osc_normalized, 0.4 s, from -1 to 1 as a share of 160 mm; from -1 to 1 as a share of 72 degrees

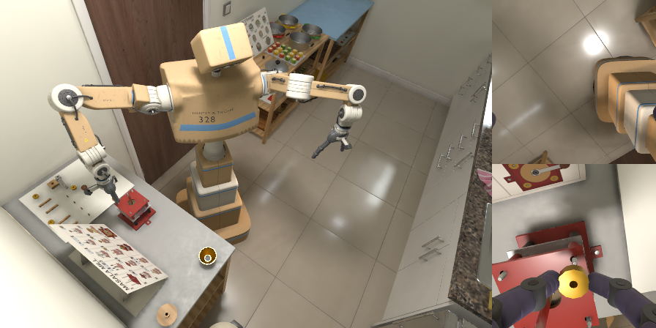R 210 -522 181, 0 1 -100, -94 -34 0, 19, tips 0 -18 145, 0 17 146. L 385 414 402, 0 0 -100, 0 -100 0, 126, tips 0 75 146, 0 -74 147. Base. Camera 955 -293 1305, -54 29 -79, 34 93 10

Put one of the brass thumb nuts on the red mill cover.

[-0.001, 0.000, -0.050, 0.000, 0.000, 0.000, 0.93, 0.000, 0.000, 0.000, 0.000, 0.000, 0.000, 0.000, 0.000, 0.000, 0.000, 0.000, 0.000, -1.00, 0.000, 0.000, 0.000, 0.000, 0.000, 0.000, 0.000, 0.000, 0.000]
